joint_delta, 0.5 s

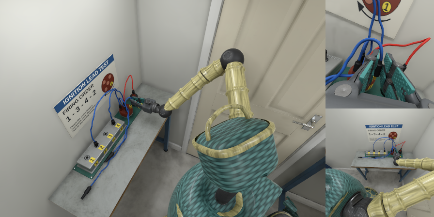R joints 119 38 28 119 -32 54 -40, 823 -151 161, 91 41 -11, 42 -90 10, 14. Torso joints 671. Base. Camera 31 272 1129, 49 -42 -76, -62 -78 3

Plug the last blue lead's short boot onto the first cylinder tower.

R436493546461476559548486 B500500500
